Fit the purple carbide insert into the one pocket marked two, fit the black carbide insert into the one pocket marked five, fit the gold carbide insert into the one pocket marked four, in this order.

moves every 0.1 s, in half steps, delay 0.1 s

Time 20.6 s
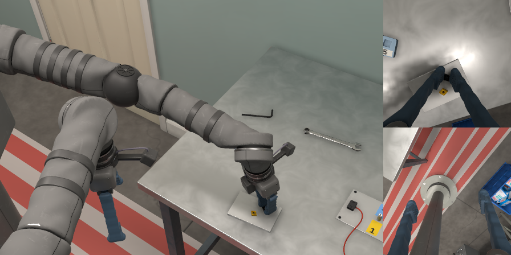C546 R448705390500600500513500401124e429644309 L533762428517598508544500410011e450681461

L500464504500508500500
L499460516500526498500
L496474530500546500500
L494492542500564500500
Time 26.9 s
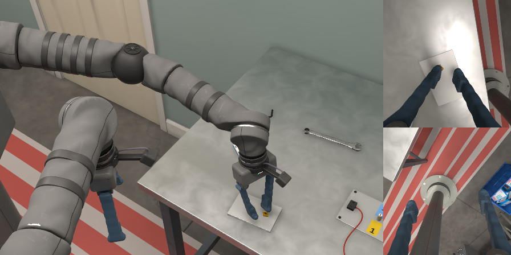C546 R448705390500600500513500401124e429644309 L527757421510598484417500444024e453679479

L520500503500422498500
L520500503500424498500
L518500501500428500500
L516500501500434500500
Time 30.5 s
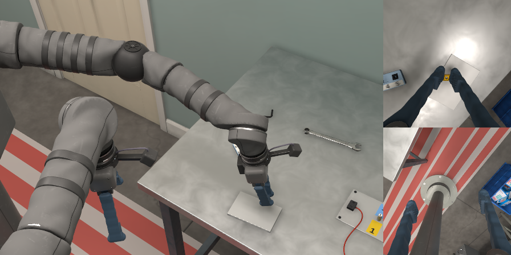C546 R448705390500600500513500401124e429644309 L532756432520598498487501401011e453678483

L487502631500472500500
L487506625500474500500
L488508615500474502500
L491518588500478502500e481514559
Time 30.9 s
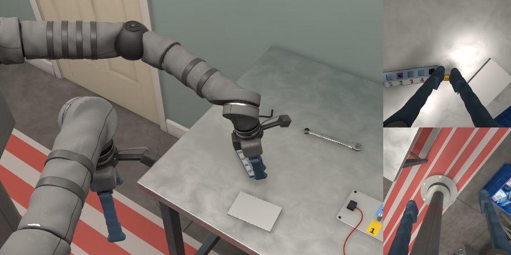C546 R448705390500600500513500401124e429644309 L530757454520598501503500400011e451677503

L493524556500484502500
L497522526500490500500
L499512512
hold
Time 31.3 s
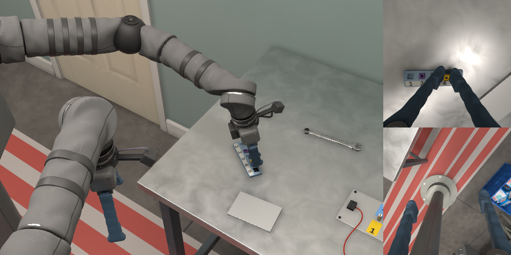C546 R448705390500600500513500401124e429644309 L529760466519598502514500401011e449680511

hold
hold
L500506498
L498510498
hold
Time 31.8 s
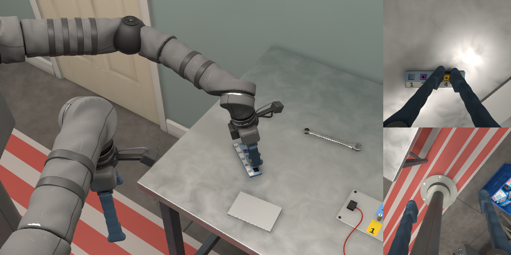C546 R448705390500600500513500401124e429644309 L529761466519598503515500401011e448680511

hold
L500502500
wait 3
L500500500500500502505
hold
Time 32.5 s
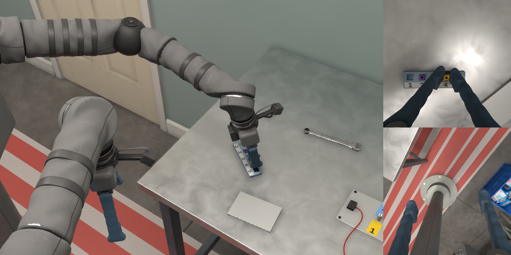C546 R448705390500600500513500401124e429644309 L529762466519598503515500401011e448681511

hold
hold
hold
hold
hold
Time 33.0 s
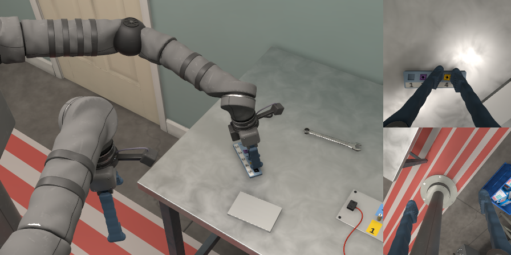C546 R448705390500600500513500401124e429644309 L529762466519598503515500401016e449681510

hold
L502496500
L504492498
L504494498
L502502498
L500506502
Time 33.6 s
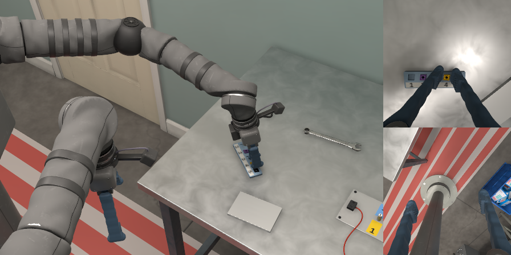C546 R448705390500600500513500401124e429644309 L529761466519598503515500401016e449680510

L500504504
L500500506
L500500506
L500498502
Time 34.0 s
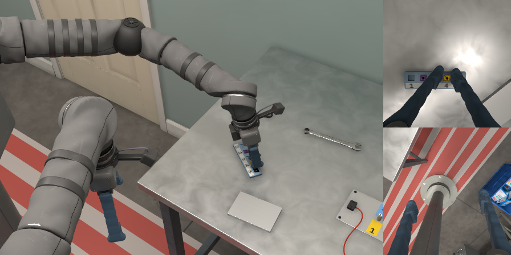C546 R448705390500600500513500401124e429644309 L529762466519598503515500401016e449681510

L500498496
hold
hold
hold
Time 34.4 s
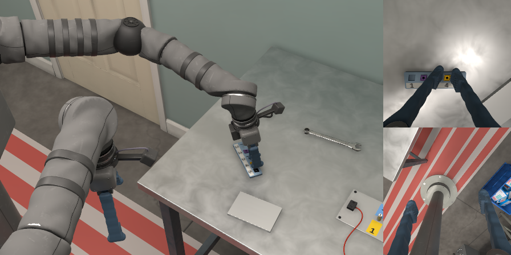C546 R448705390500600500513500401124e429644309 L529761466519598503515500401016e449680510

L500476500
L498448500500500500540
L488416501500500500540
L474400505500500500540
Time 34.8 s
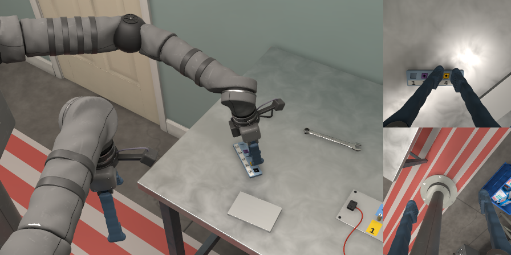C546 R448705390500600500513500401124e429644309 L529756466519598503515500401016e449678511

L468396504500500500540
L466402504500500500540
L472422502500500502540
L478444501500500502540
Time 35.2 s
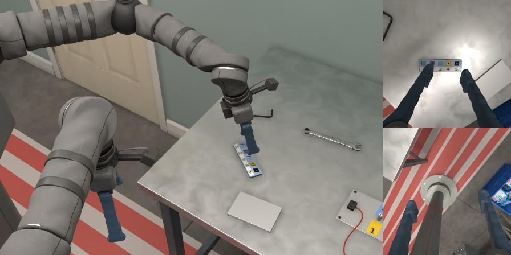C546 R448705390500600500513500401124e429644309 L524739467520598503515500401060e448669518

L488470501500500502530
hold
hold
hold
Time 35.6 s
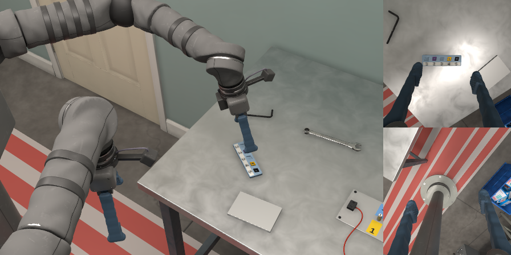C546 R448705390500600500513500401124e429644309 L522734467519598503515500401100e447665521

L500500500
hold
hold
hold
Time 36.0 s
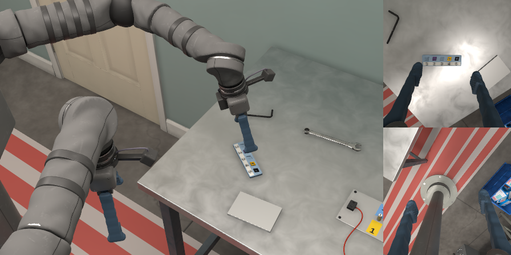C546 R448705390500600500513500401124e429644309 L522734467519598503515500401100e447665521

hold
hold
hold
hold
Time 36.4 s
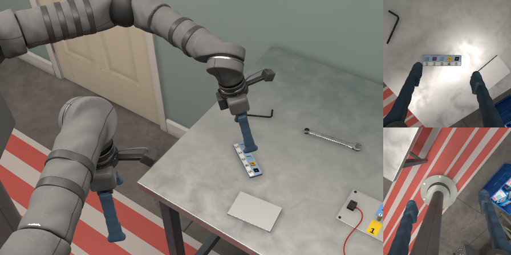C546 R448705390500600500513500401124e429644309 L522734467519598503515500401100e447665521

done
